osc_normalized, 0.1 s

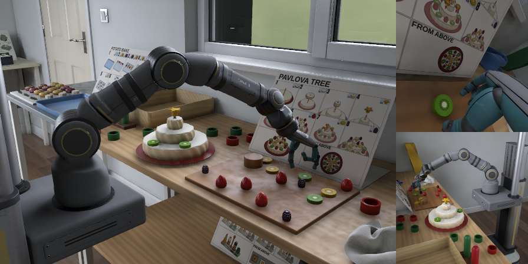R 615 -254 59, 0 0 -100, 65 -76 0, 32, tips 12 8 104, 13 70 105, 5 36 62. Base. Camera -300 -832 515, 63 71 -32, 75 -66 -1

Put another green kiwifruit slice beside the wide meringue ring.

[0.019, 0.003, -0.050, 0.000, 0.000, 0.000, 0.19, 0.000, 0.000, 0.000, 0.000, 0.000, 0.000, 0.000, 0.000, 0.000, 0.000, 0.000, 0.000]
